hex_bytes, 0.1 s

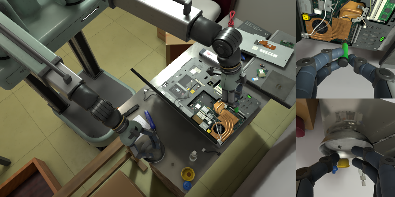R -60 792 219, 61 71 -36, 50 1 87, 20, tips 0 -19 146, 12 18 147, -12 18 147. L 236 687 359, 28 93 -22, 61 0 79, 6, tips 0 11 145, 12 -11 146, -12 -13 146. Camera 828, -8 87 48, 100 10 0

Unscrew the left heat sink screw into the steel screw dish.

800800800800800800D7E800800800800800800800800800800800800800800800FFF800800800800800800800800800
